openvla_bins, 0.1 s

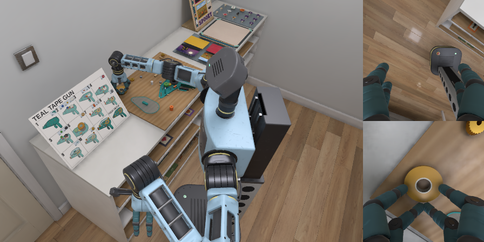R -357 -181 1512, -6 66 75, 97 -14 19, 50, tips 18 -33 131, 19 33 131, -19 6 131, -19 -6 130. L -109 272 777, -6 66 75, 3 -75 66, 112, tips 19 66 131, 19 -66 131, -19 -66 131, -19 66 131. Base. Camera 1064, 6 -66 -75

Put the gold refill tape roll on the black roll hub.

128 128 128 128 128 128 71 128 131 128 128 124 127 128 125 126 128 132 126 128 128 128 128 128 128 255 128 128 128 128 128 128 128 128 128 128 128 128 128 128 128
